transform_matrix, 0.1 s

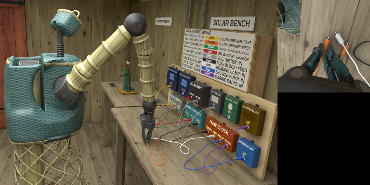R 532 -300 34, 2 9 -100, 98 -19 0, 13. Base. Camera -94 -1675 726, 36 90 -26, 93 -36 5
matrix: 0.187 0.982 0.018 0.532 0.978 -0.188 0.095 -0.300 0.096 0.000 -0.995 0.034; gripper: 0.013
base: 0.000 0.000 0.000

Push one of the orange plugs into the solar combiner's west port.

matrix: 0.075 0.997 0.007 0.531 0.992 -0.075 0.096 -0.300 0.097 0.000 -0.995 0.079; gripper: 0.008
